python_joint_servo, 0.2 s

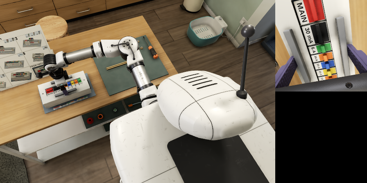R joints 8 100 -101 90 -80 79 -11, 693 325 92, 0 0 -100, 100 1 0, 97. Torso joints 644. Base. Camera 74 230 1118, 38 -24 -89, -40 -91 8
arm.servo_j([0.147, 1.739, -1.764, 1.578, -1.401, 1.379, -0.185])
arm.gripper.move(0.097)
torso.move(0.644)
base.move(0.000, 0.000, 0.000)

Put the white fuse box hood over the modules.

arm.servo_j([0.148, 1.732, -1.772, 1.578, -1.409, 1.372, -0.184])
arm.gripper.move(0.088)
